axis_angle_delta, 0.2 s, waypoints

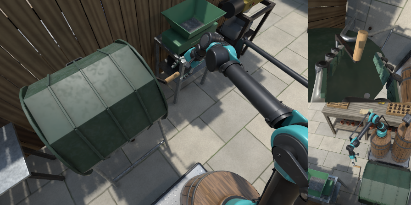R 438 679 996, -26 36 -89, 0 -93 -37, 70. Camera -14 295 1693, 28 39 -88, 79 -61 -2

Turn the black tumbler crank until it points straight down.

position: -0.2 0.3 -0.8; rotation: 0.11 -0.92 -0.38 0.1
